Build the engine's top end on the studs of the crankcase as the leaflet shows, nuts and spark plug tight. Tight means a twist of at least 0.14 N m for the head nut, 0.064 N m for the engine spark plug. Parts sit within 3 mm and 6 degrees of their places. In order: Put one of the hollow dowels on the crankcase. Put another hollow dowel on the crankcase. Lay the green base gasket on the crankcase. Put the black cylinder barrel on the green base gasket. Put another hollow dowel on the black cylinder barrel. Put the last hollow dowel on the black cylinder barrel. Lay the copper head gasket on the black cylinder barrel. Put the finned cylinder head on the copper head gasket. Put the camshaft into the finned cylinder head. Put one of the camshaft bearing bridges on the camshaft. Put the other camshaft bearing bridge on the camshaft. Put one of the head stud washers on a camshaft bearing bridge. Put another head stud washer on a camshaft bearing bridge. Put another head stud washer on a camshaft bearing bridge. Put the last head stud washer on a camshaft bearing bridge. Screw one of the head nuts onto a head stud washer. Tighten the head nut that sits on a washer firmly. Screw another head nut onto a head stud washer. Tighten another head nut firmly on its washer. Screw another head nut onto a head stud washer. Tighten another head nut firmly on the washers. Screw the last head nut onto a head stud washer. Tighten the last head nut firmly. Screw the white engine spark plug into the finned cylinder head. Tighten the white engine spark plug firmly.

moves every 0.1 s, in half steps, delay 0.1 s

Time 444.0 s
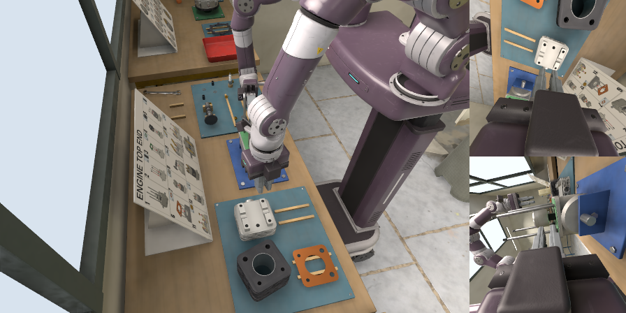C548 R513664444504505400499600505012e511592503 L515650354500600501408500461012e549531370

L501548407498494501500
L500548409498494501500
L499548411498492501500
L499544419498492501500
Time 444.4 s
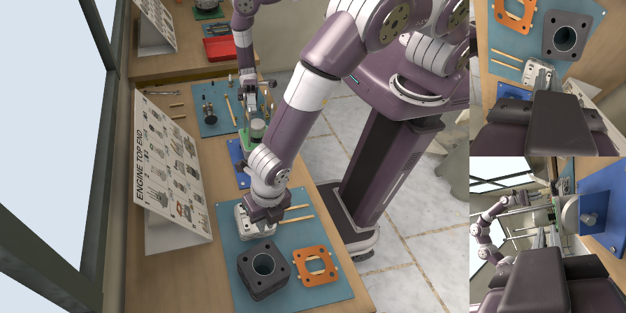C548 R513664444504505400499600505012e511592503 L515660334500600501410500456012e547543356

L500536432498494501500
L501524452498494501500
L502514471
L501506488
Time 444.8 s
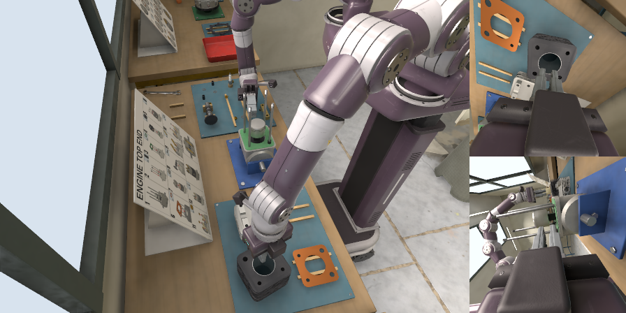C548 R513664444504505400499600505012e511592503 L515668321499600500412500452012e548554347

L501500496
L500498500500498500500
hold
L502498501
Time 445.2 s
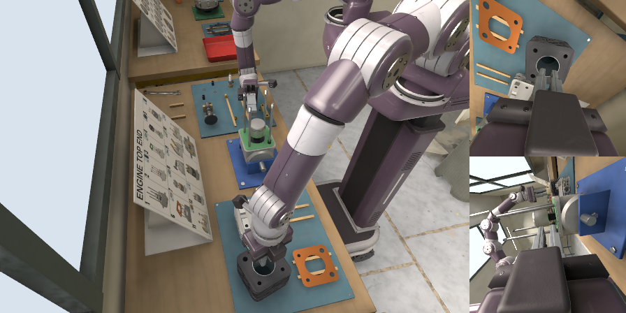C548 R513664444504505400499600505012e511592503 L515668320499600500413499451012e548555346

hold
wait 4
R499500502 L501498504
hold
hold
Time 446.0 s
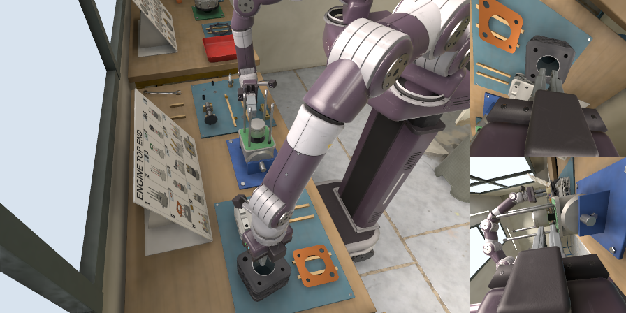C548 R513664444504505400499600505012e511593503 L515668320499600500413499451012e548555346

hold
L500506500
L500516500
L502528501
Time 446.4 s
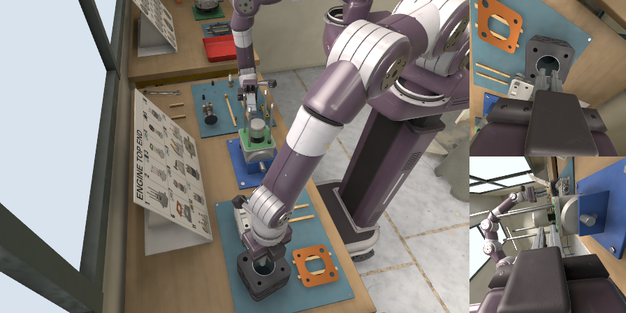C548 R513664444504505400499600505012e511593503 L514669320499600500413500451012e548556347

L502536501
L502536501498502501500
L502530501
L502518501
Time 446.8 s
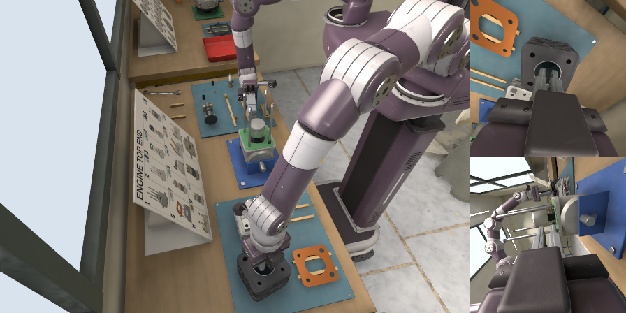C548 R513664444504505400499600505012e511593503 L514677320499600499412499452012e547562346

L501510502
hold
L502500501500500500517
hold
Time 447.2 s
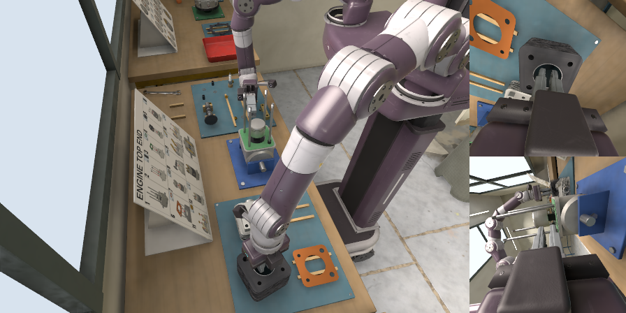C548 R513664444504505400499600505012e511593503 L514679320499600499412499452013e546565346

hold
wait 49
R499500502503500503512 L502496501500500500508
R495504505508500508500 L502494501
R484510506514500516500 L502488501
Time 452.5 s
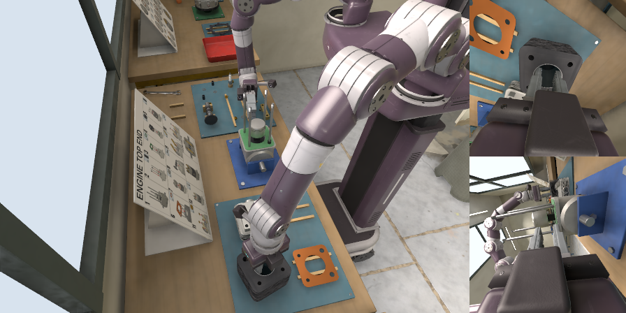C548 R513664445504506400498600506024e511592503 L514679320499600499412499452025e546565346

R473512509519504522500 L501480502
R461514514523508523500 L501462511
R452514518525512523500 L502446523
R443514520525516521500 L501434542500510500500
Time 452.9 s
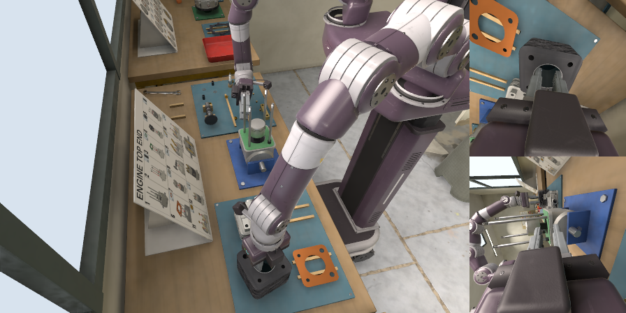C548 R505667446498521402483596521024e510587503 L514675321499600499412499452025e546562346

R437514524526520519500 L501428558500522500500
R432512529524522517500 L501426565500530500500
R431508533524522517500 L504430569500536500500
R434506536525524515500 L502430569500536500500
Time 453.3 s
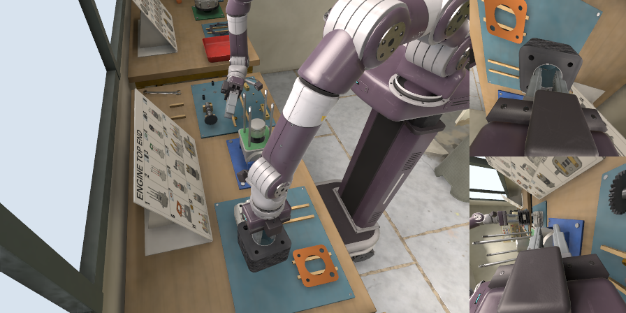C548 R491671451480537409474587541024e509581503 L514662334499600499405499468025e547548354

R436506538525524513500 L504432569501536498500
R437504543525524513500 L502432569500536500500
R437502549528524512500 L502432569500536500500
R438502553528524510500 L502432569500536500500
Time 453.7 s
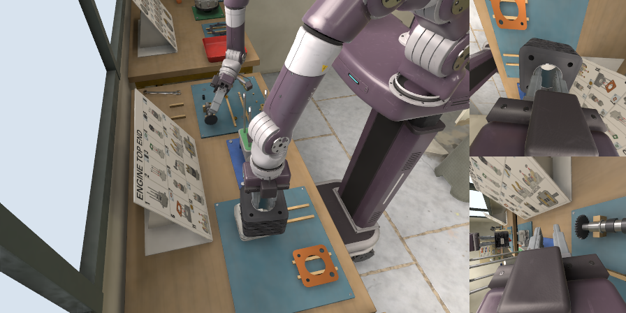C548 R477672460462550422475575561024e509576503 L515649349499600499400499494026e549534364

R441502556526526509500 L504432569501536498500
R444498561527526507500 L504432569501538498500
R447498564528526504500 L502432569500538500500
R451496565528526504500 L502432569499536502500
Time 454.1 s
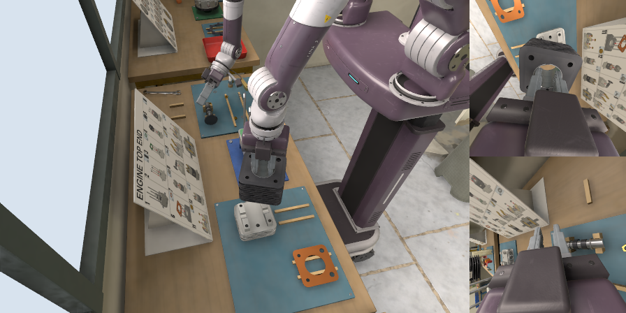C548 R463673473446561442483560579024e509570503 L515636364499600500403500522026e554523375

R459496568527526501500 L502432567500536500500
R464496571528528497500 L502432567500536500500
R468496572526528495500 L502432567500536500500
R474494572524528494500 L502432569500536500500
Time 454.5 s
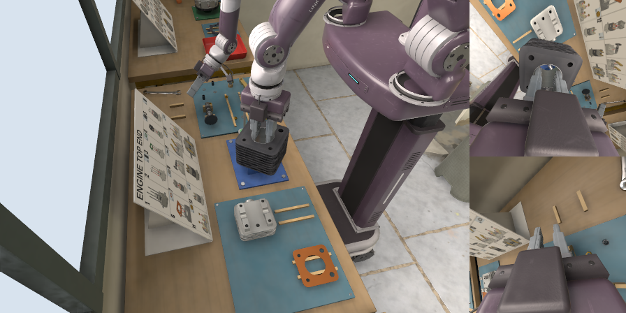C548 R454673487438571466499543590024e510566502 L515623379499600499412500548026e561515385

R480496573523530492500 L502434569500536500500
R487496571522530487500 L501442571502536501500
R494498569519530484500 L503450573502536501500
R500500560515530483500 L501462579499536502500
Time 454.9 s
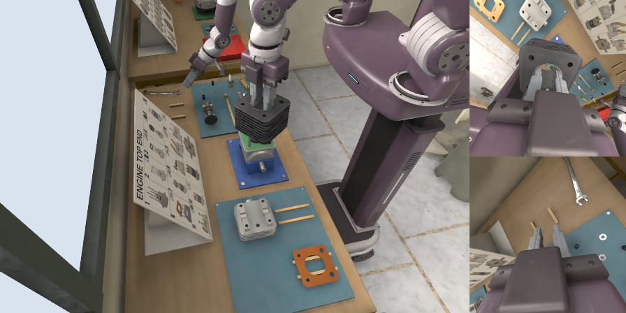C548 R450672503439579491521527594024e510562502 L515611394500600500428500570026e567509393

R509504552512530480500 L502474583499536502500
R516508540509524475500 L502484583500538500500
R520512524506514471500 L503490580502538501500
R521514506504498470500 L502496569502536501500
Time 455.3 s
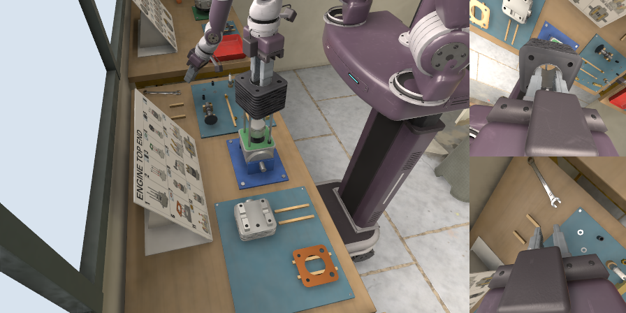C548 R452674513453588507541515590024e510561501 L515608412500600499450500587025e569508400

R522514496505484472500 L502502554502536501500
R520512495505476474500 L501502535499534502500
R520512495504472476500 L503502519499528502500
R523512492502472476500 L504498507500516500500
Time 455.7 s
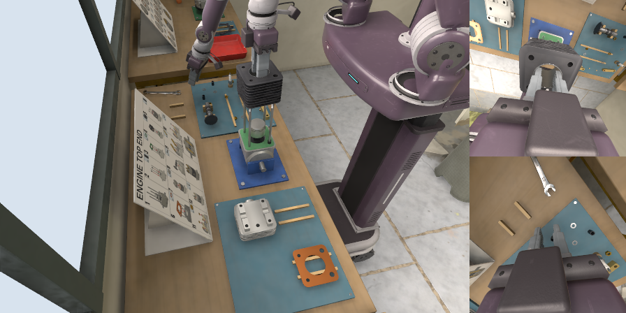C548 R455677513471595506532504595024e509563501 L515610422499600499474500597025e568509405

R523512492502472478500
R523512492502472478500
R525512492500472477500 L502492499502500501500
R523508492499472479500
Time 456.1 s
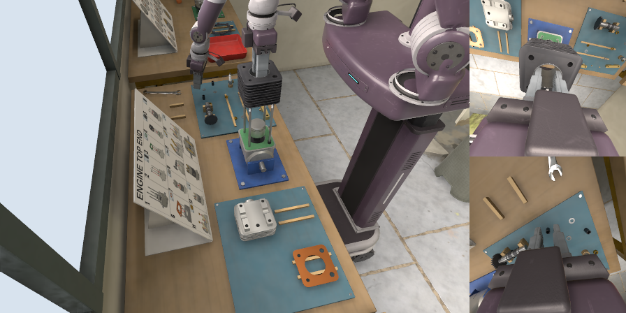C548 R460681511487599503511499599024e509567501 L515610423499600500478500598025e567510406

R523508492499474481500
R518504495498482485500
R514500495499488489500
hold
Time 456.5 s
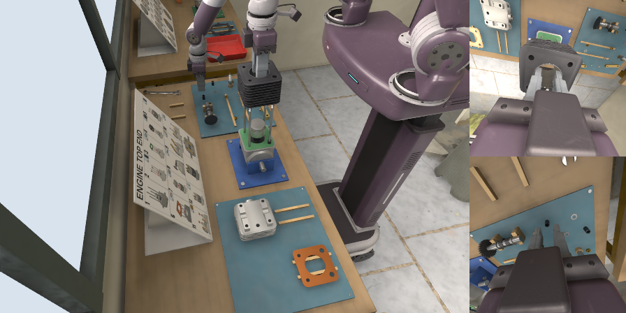C548 R464682510500600500494500600024e508571500 L515611423499600500478499598025e567510406

hold
R504498499500500500500
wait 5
R503496497
hold
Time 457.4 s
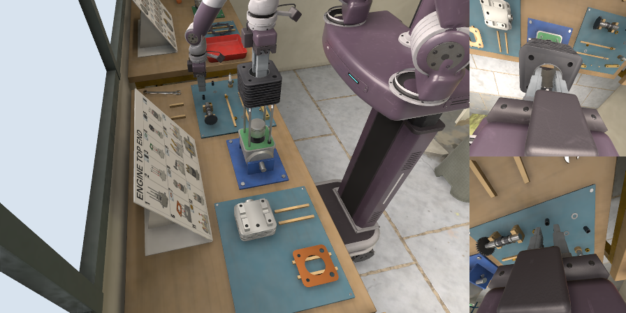C548 R464683510501600500492500600024e508572500 L515611423499600500478500598025e567510406

hold
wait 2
L503496497
L503500497
L505504497500502500500
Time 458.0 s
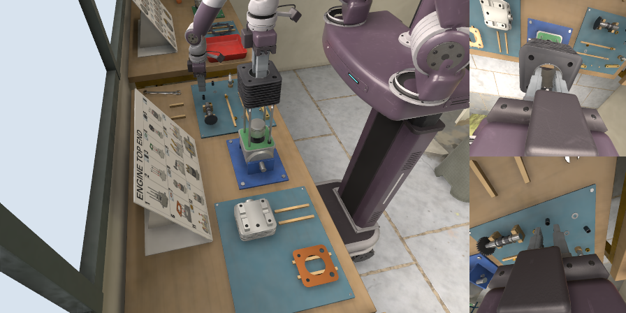C548 R464683510501600500492500600024e508572500 L515611423499600500478499598025e567510406

L505504497
L505502497
L502498499
L502496499
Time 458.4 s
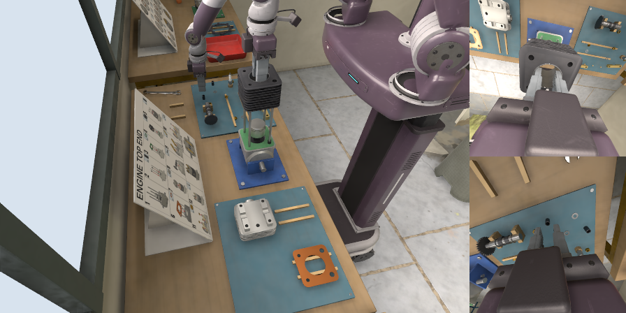C548 R464683510501600500492500600024e508572500 L515614422499600500479500598025e566511406

hold
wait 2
L504494499
L504498499
L504508499
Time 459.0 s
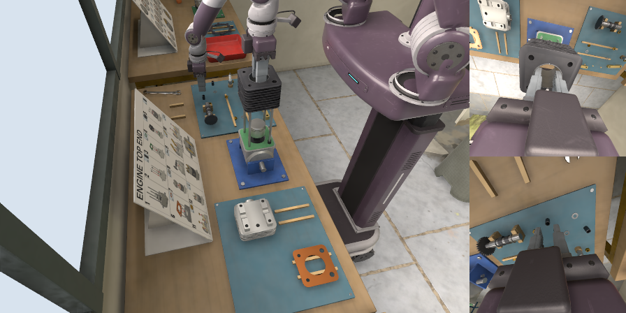C548 R464683510501600500492500600024e508572500 L515614423499600500479500598025e565511406

L503518497
L503530497
L502538499
L502544499
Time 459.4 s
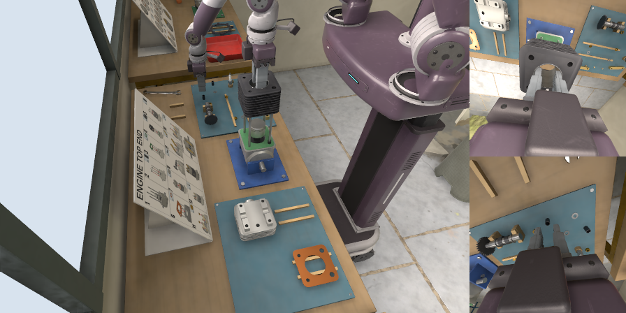C548 R464683510501600500492500600024e508572500 L515620422499600500479500598025e563514407

L502544499
L502544499
L502540499
L501536498
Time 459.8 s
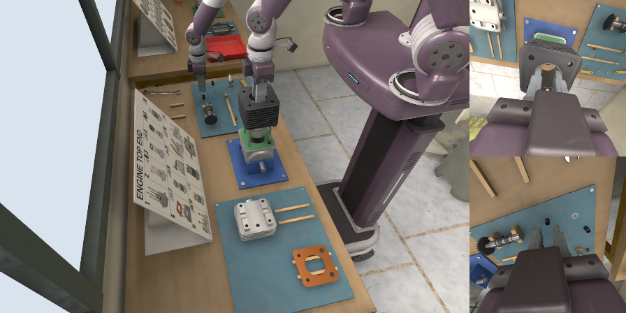C548 R464683510501600500492500600024e508572500 L515632423499600500479500598025e557520409

L501532498
L501532498
L501532498
L501532498
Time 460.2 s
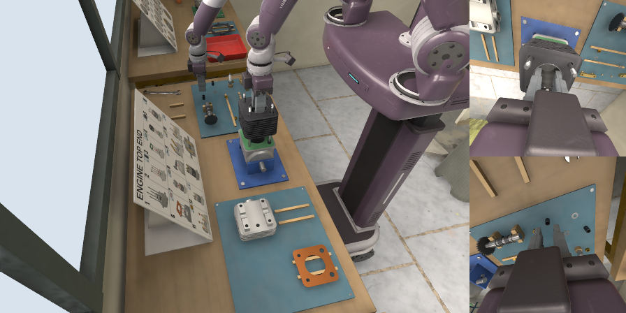C548 R464683510501600500492500600024e508572500 L515641422500600500479500598025e552526411

L501530498
L501524498
L501518498
L501514498499500502500
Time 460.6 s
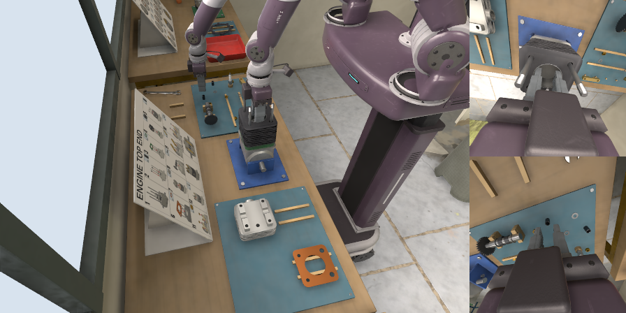C548 R464683510501600500492500600024e508572500 L515650422500600500479500598026e548532412

L501508498
L501502498
L501498498
L501498498
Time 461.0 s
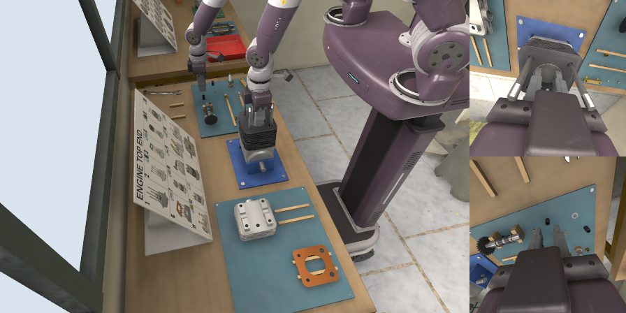C548 R464683510501600500492500600024e508572500 L515653422499600500479500598026e546534412

hold
hold
L501498498
hold
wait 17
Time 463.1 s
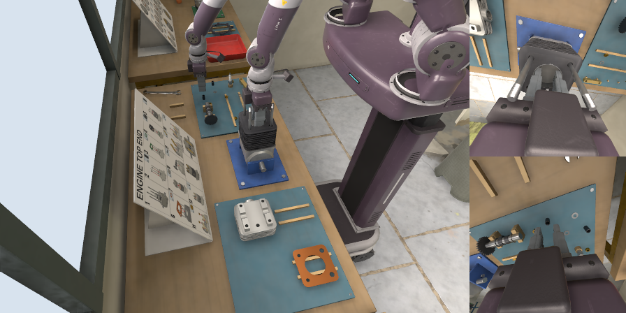C548 R464683510501600500492500600024e508572500 L515653422499600500479499598026e546534412

hold
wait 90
R502504499 L501498498500500500497
R502514499 L501496498
R502528499e498514499 L505488497498500499497e498488501
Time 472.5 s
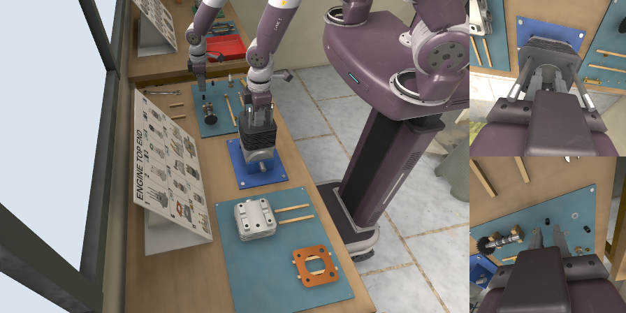C548 R464683510501600500492500600024e508572500 L514653423499600501479499598023e546534412

R502536499 L507474498
R502536499 L506448500500500500497
R502530499 L504424499500498500500
R502518499 L505406497500490500500
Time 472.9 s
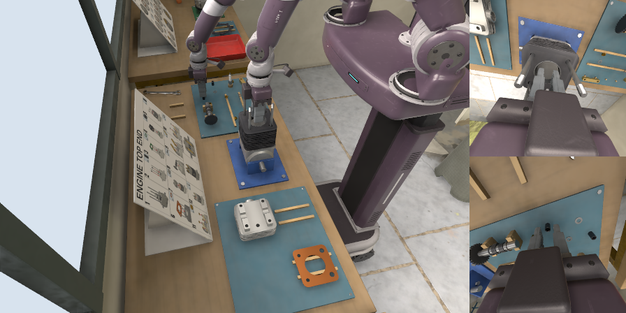C548 R464691510501600500492500600024e507579500 L515647423499600500479500598017e548529412

R502510499 L505398495499478498500
L508410488499468498500
R502498499500500500497 L511434474501464498500
L519474453501464498497
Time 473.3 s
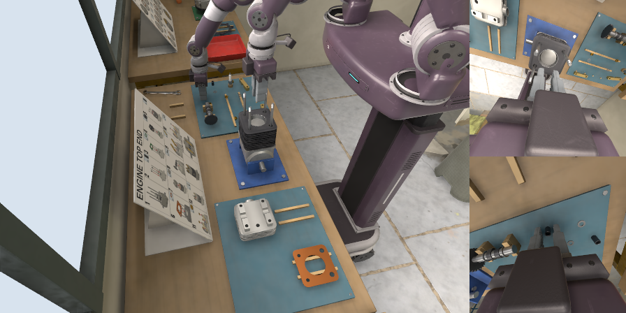C548 R465694510501600500492500600024e508583500 L515627422499600500465500594017e559516408

R501498498500500500497 L524510436501462498500
L529536423498462499500
R502498499502500501497 L532550413498462499500
L535558410500462500500
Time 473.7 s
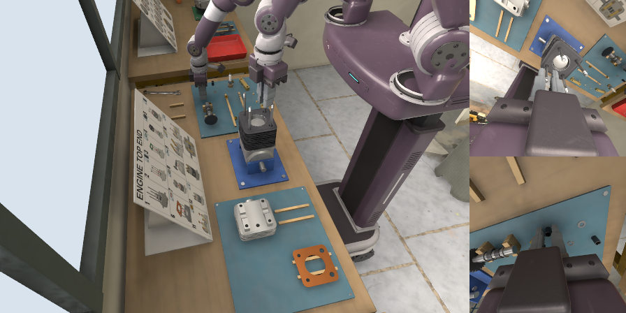C548 R464694509501600500492500600018e508583500 L520627409499600500440500580014e561514402

R502496499499500502497 L535558410500462500500
L535558410498462501500
R502496499500500500497 L535558410498462501500
L535558410498462499500
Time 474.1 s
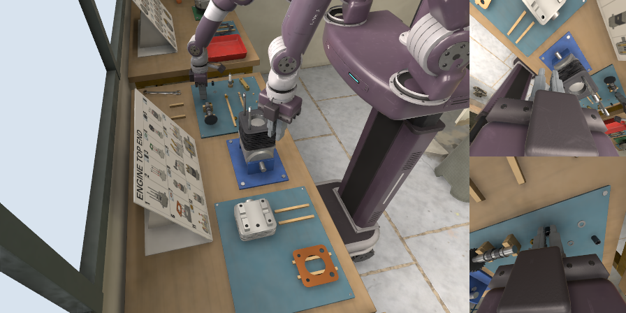C548 R464694509501600500492500600012e508582500 L526640390499600500420499560014e556519391

L533558409498462499500
L534558412498466501500
R502498501 L534558412498470501500
L533558409498470501500
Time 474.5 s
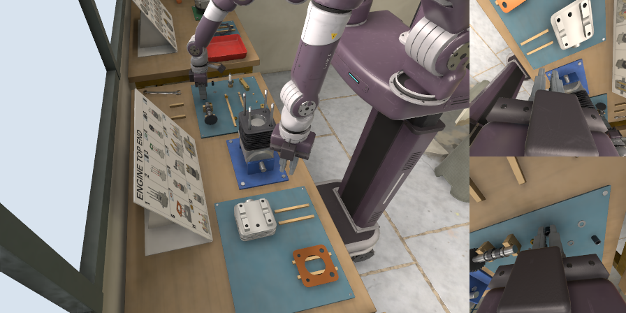C548 R464694509501600500492500600011e508582500 L533653371500600500407500536014e551529376

L533558409498468499500
L535558410498466499500
L533558409499466502500
L531558409499468502500
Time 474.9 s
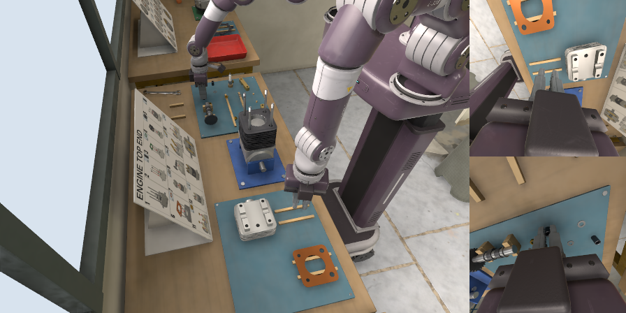C548 R464694509501600500492500600011e508583500 L540666352500600500401500513014e552541359

L529556410498470501500
L528550419498472501500
L525544430498476499500
L519530451498480499500
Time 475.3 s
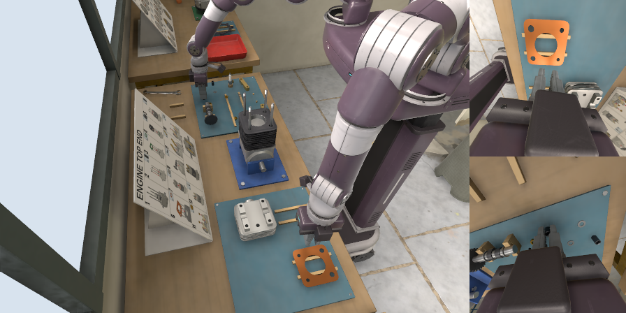C548 R464694509501600500492500600011e508583500 L547679333500600500400500490014e557553343

L512518470498484501500
L506506485
hold
L500498500500500500500
